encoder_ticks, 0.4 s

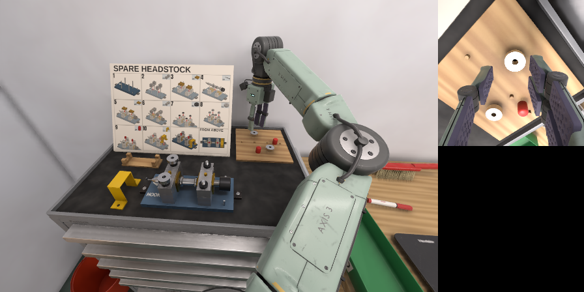R joints 44 108 -76 65 -78 111 -21, 810 -96 1028, -1 0 -100, 73 -68 -1, 42. Torso joints 604. Base. Camera 243 6 1347, 79 5 -61, 7 -100 0
2545,3280,1185,2786,1158,3307,1805,42,604,0,0,2048

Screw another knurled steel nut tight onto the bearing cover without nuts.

2545,3272,1181,2791,1149,3293,1791,42,604,0,0,2048
